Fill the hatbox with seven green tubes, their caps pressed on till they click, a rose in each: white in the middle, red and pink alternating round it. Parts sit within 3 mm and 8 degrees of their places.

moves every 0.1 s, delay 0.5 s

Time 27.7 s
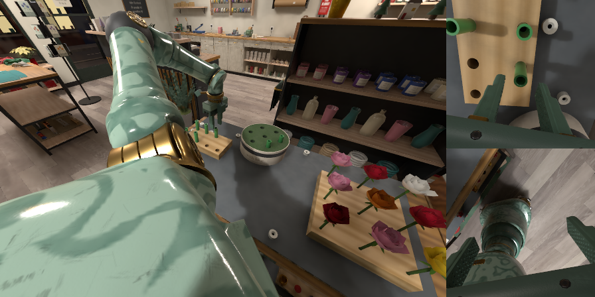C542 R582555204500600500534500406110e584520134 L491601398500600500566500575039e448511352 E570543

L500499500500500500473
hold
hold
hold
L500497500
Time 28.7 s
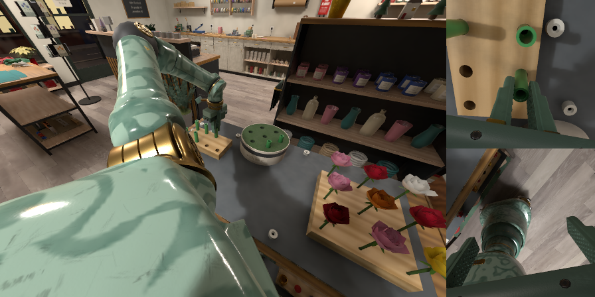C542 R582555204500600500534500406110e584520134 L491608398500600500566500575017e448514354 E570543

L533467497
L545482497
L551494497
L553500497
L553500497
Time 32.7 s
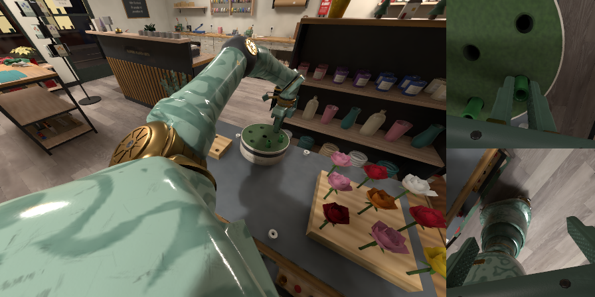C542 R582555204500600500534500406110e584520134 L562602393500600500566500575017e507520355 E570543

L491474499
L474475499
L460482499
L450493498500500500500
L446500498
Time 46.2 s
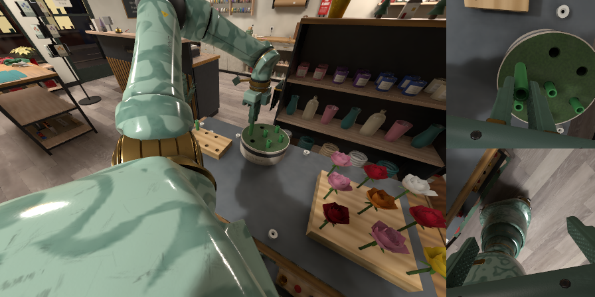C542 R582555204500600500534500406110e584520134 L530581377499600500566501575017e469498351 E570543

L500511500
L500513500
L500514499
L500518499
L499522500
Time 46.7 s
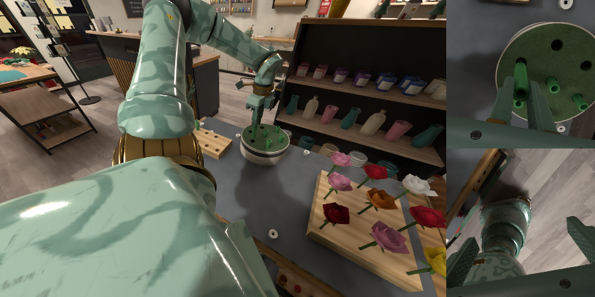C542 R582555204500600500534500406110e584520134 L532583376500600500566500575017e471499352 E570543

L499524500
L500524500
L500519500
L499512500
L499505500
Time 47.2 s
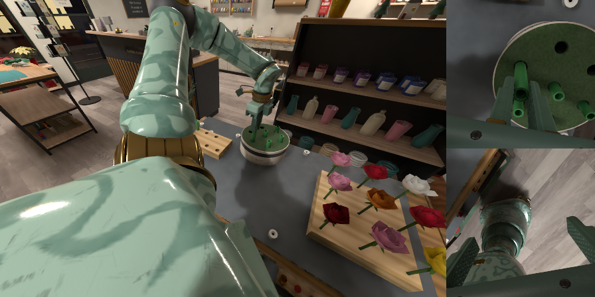C542 R582555204500600500534500406110e584520134 L532591376499600500566500575017e473502354 E570543

L500501499
hold
hold
L500499500500501499519
hold
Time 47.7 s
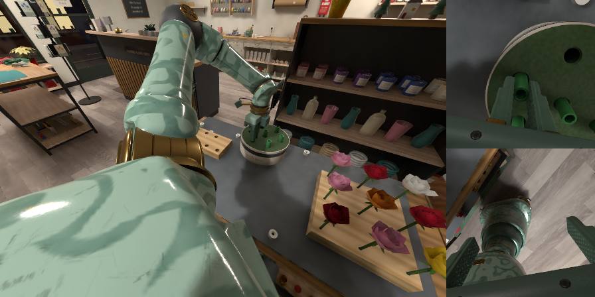C542 R582555204500600500534500406110e584520134 L532602376499600500566500575017e475507357 E570543

L499500500500500500500
hold
L500497500
L500487500
L497477500
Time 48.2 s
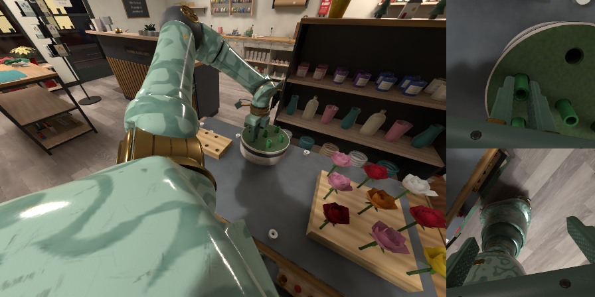C542 R582555204500600500534500406110e584520134 L532602376500600500566500575025e475508357 E570543

L485474503
L471478507
L459488511
L451497513
L449502514
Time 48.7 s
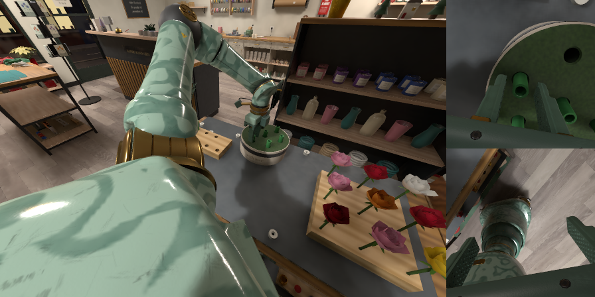C542 R582555204500600500534500406110e584520134 L532600376500600500566500575036e474507356 E570543

L448503514
L448503514
L448503513500500501503
L448503513
L448503514
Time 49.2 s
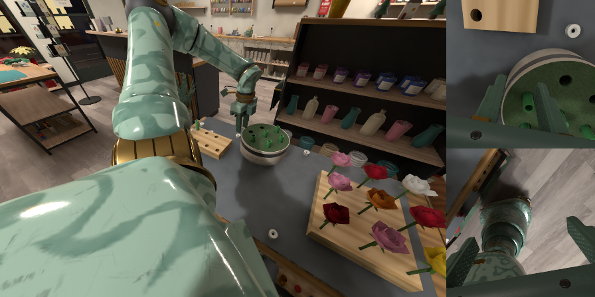C542 R582555204500600500534500406110e584520134 L519591380501600500567499575036e460501351 E570543

L448503514
L449502514
L450502513
L452502512
L461502510
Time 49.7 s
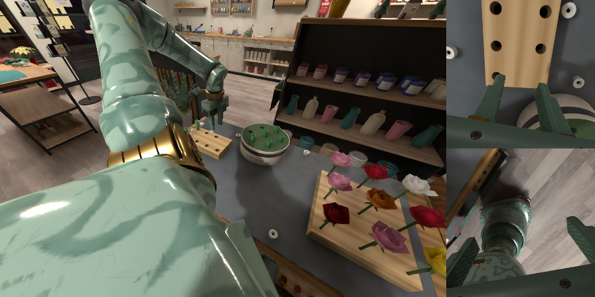C542 R582555204500600500534500406110e584520134 L489593388501600500567500575039e446499345 E570543

L472501507
L486500504
hold
hold
hold
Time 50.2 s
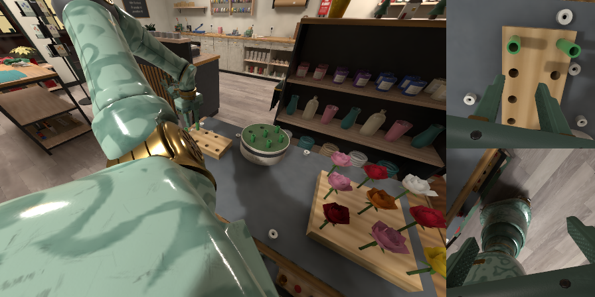C542 R582555204500600500534500406110e584520134 L463595395501600500567500575039e437500340 E570543

L500507500
L500515500
L500520500
L500521500e499512507
L500519500e498512506
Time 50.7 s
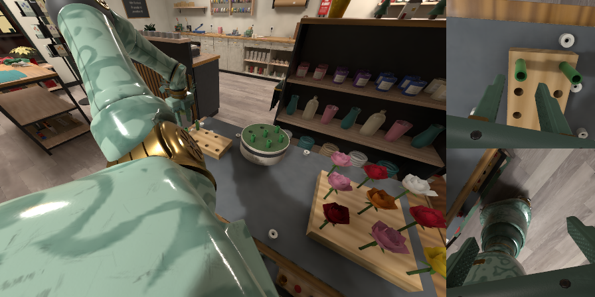C542 R582555204500600500534500406110e584520134 L455596397500600500567500575039e436501339 E570543

L500515500
L500508499
hold
hold
L499499500500499500473
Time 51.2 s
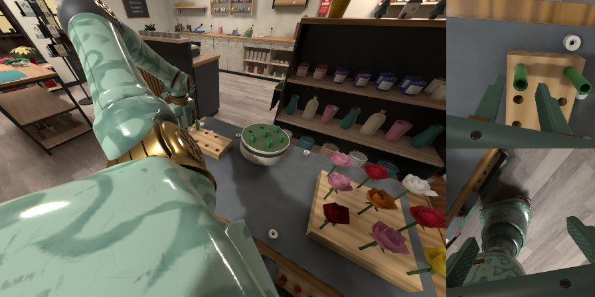C542 R582555204500600500534500406110e584520134 L455603397500600500567500575039e436505342 E570543

hold
L500500500
hold
L500498500
L500487500
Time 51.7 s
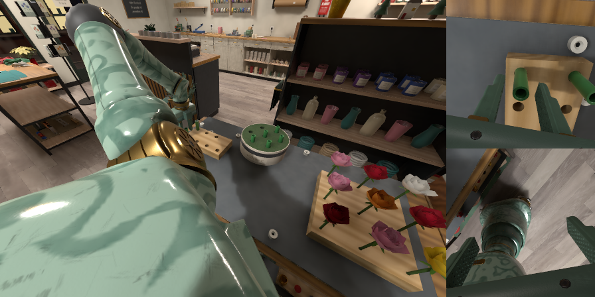C542 R582555204500600500534500406110e584520134 L456608397500600500567500575039e436508344 E570543

L501473500
L507461500
L517457500
L534469501
L549485503
L556493504e520503515
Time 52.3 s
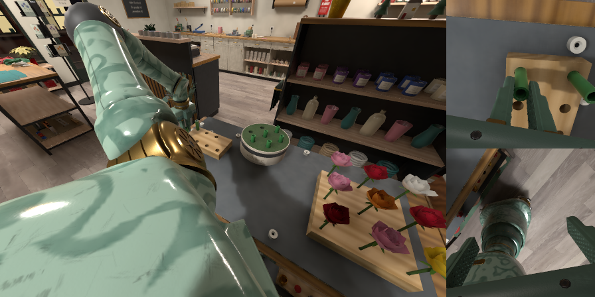C542 R582555204500600500534500406110e584520134 L456607397500600500566500575017e436506343 E570543

L557494504e521506516
L556493503e523507516
L557493502
L557494503
L557494503
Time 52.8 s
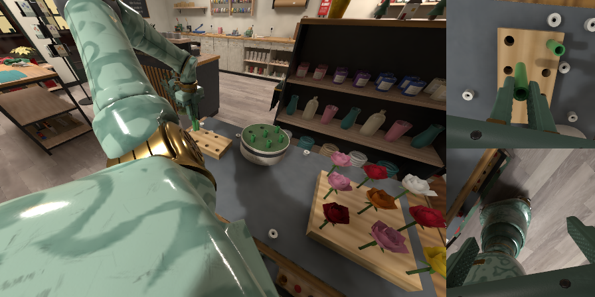C542 R582555204500600500534500406110e584520134 L469589398500600500566500575017e441498342 E570543

L556493503
L556493503501501499500
L557493503
L557493503
L556493503
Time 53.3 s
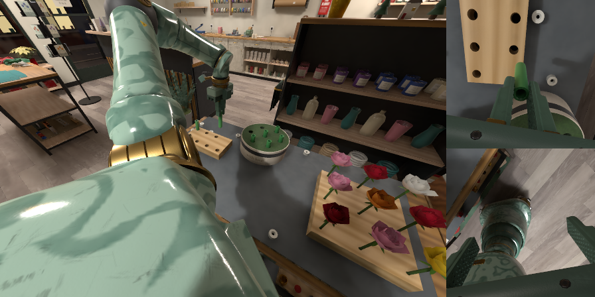C542 R582555204500600500534500406110e584520134 L499585400499600500566501575017e455502350 E570543

L553495502
L540503501
L525510501
L511507502
L503502501
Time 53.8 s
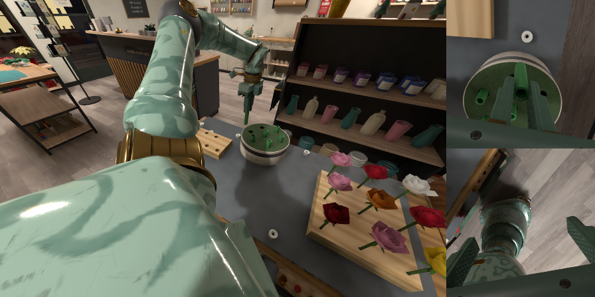C542 R582555204500600500534500406110e584520134 L527582401499600500566501575017e478505356 E570543

hold
hold
L499506500
L499513501
L499518501
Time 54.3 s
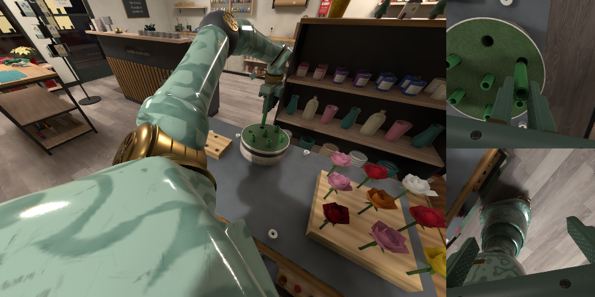C542 R582555204500600500534500406110e584520134 L548583402500600500566500575017e496510355 E570543

L500520500
L500526499
L500529500
L500525500
L500516500
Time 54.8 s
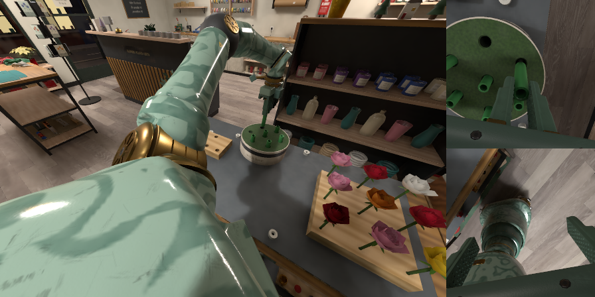C542 R582555204500600500534500406110e584520134 L548586402500600500566500575017e496511355 E570543

L499507500
hold
hold
L500499500500500500519
hold
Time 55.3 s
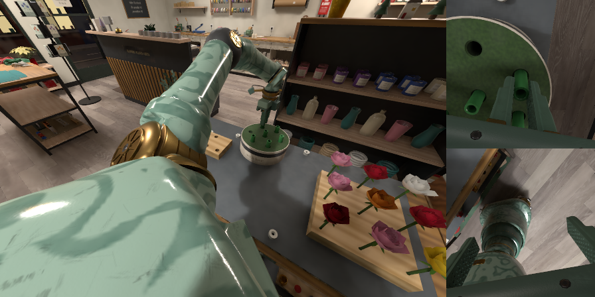C542 R582555204500600500534500406110e584520134 L548599402500600500566500575017e498517357 E570543

hold
L499500499
L499498499
L499487500
L497476501
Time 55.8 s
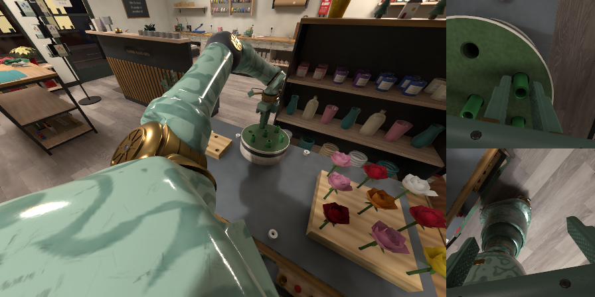C542 R582555204500600500534500406110e584520134 L548602402500600500566500575036e498518357 E570543

L484473502
L468478504
L455488507
L448498508e454498505
L446503508
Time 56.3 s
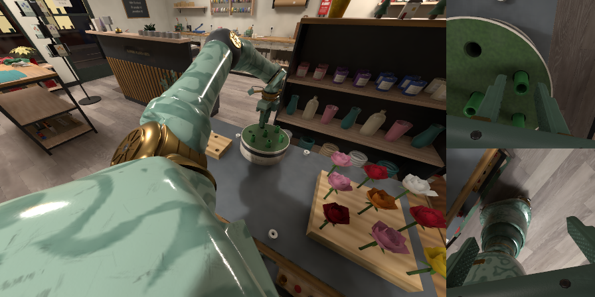C542 R582555204500600500534500406110e584520134 L547598402500600500566500575036e498517357 E570543

L446504507
L445504507
L445503507500500501503
L445503508
L445503508
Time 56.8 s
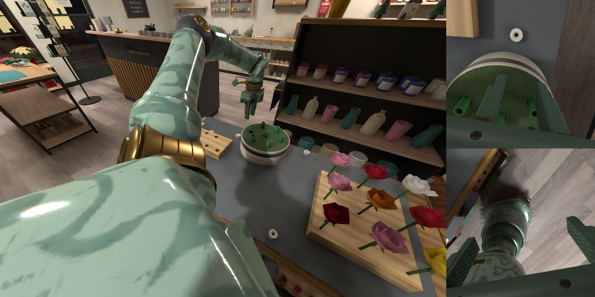C542 R582555204500600500534500406110e584520134 L528591405501600500566499575036e481511358 E570543

L445503508
L445502507
L446502507
L449502507
L458502506
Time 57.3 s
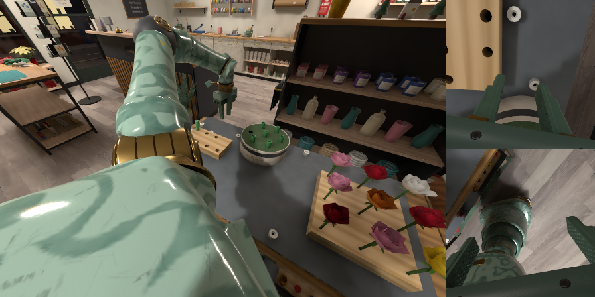C542 R582555204500600500534500406110e584520134 L499594409501600500567499575039e459512356 E570543

L470501504
L485500502
L495499501
hold
L500500500
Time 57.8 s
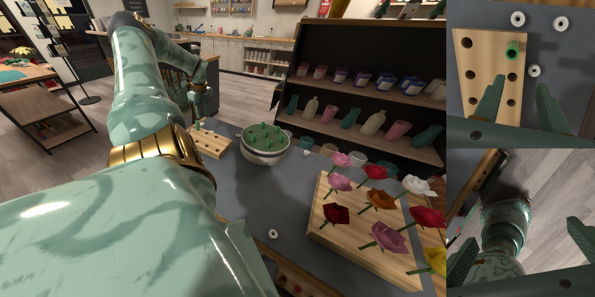C542 R582555204500600500534500406110e584520134 L474595413501600500567499575039e449510352 E570543

L500501500
L500507500
L500515500
L499520500
L499520500
L500518500
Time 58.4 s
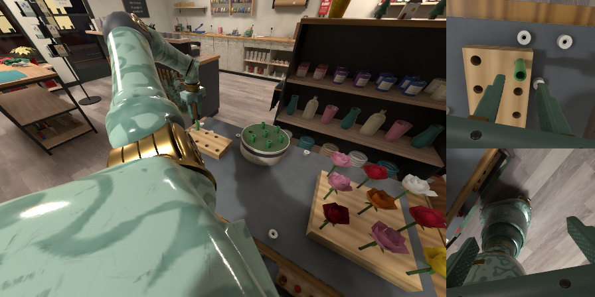C542 R582555204500600500534500406110e584520134 L466596414500600500567500575039e447510351 E570543

L500515500500499501500
L499509499
L499503499500500500500
hold
L500499500500500500473
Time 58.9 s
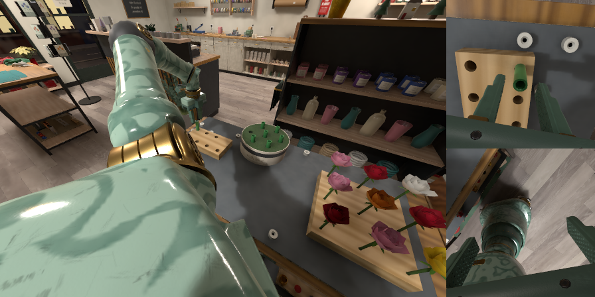C542 R582555204500600500534500406110e584520134 L466604414500600500566500575039e447514353 E570543

hold
hold
hold
L499498500
L500488500
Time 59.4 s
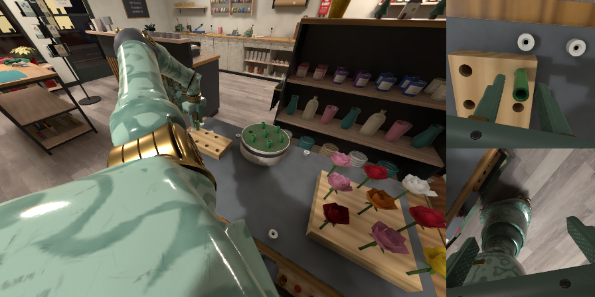C542 R582555204500600500534500406110e584520134 L466608414500600500566500575039e447517354 E570543

L500476499
L501463499
L506456498
L520462493
L534474489
L543486487
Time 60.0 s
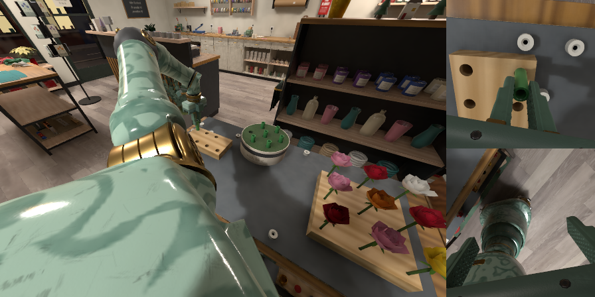C542 R582555204500600500534500406110e584520134 L466606414500600500566500575017e448516354 E570543

L547494486e511496502
L549497485
L549497485
L549497485
L549497485
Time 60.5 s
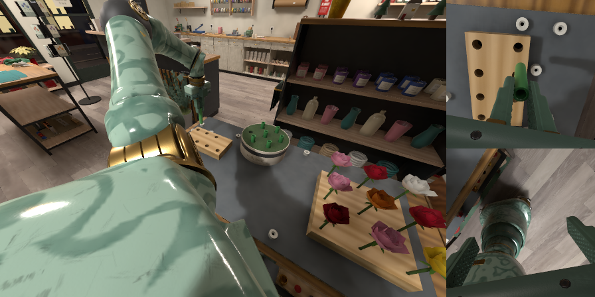C542 R582555204500600500534500406110e584520134 L474588412499600500566500575017e450505350 E570543

L549498485
L548497486
L548497486
L546497486
L536498488
